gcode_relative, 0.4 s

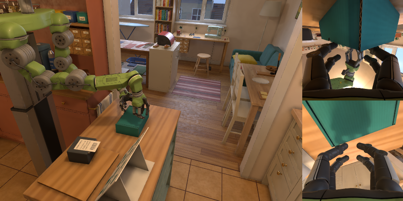R 686 -62 135, 16 12 -98, 36 92 18, 20, tips 18 -18 147, 18 18 146, -18 18 147, -18 -18 146. L 577 66 96, 55 -81 -20, 83 56 3, 69, tips 18 40 147, 18 -45 147, -18 -40 146, -18 40 146. Base. Camera 883 -1008 808, -13 85 -51, 98 17 3

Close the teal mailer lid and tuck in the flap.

T1 G91 G1 X0.4 Y-0.1 Z-0.3 A0.0 B0.0 C0.0 S20.1
T2 G91 G1 X-0.2 Y0.6 Z3.3 A-0.8 B0.7 C-0.3 S47.0
T2 M100 (index) 0.0 3.7 -1.0
